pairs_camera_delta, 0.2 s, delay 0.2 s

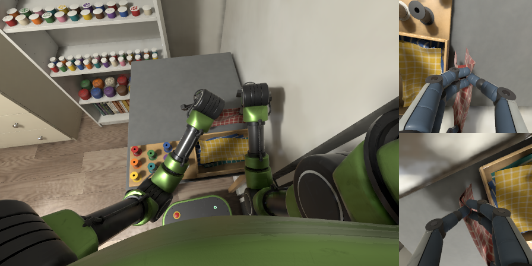R 194 -107 789, 5 34 94, -16 93 -33, 0, tips 0 0 143, 12 10 145, -12 11 145. L 12 -77 775, -1 33 94, -20 -92 32, 0, tips 0 12 141, 12 0 142, -12 2 144. Base. Camera 808, 0 -44 -90

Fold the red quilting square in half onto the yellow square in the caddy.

R: position x=+5 y=+37 z=-6 rotation rx=+0.7 ry=-0.3 rz=+0.7 thumb thumb_x=+0 thumb_y=+25 thumb_z=-18 index index_x=+0 index_y=-23 index_z=-12 middle middle_x=+0 middle_y=-21 middle_z=-10 | L: position x=+5 y=+37 z=-6 rotation rx=+1.7 ry=-0.2 rz=+0.0 thumb thumb_x=+0 thumb_y=-21 thumb_z=-11 index index_x=+0 index_y=+15 index_z=-8 middle middle_x=+0 middle_y=+19 middle_z=-12 | base forward=+0 left=+0 turn_left=+0.0
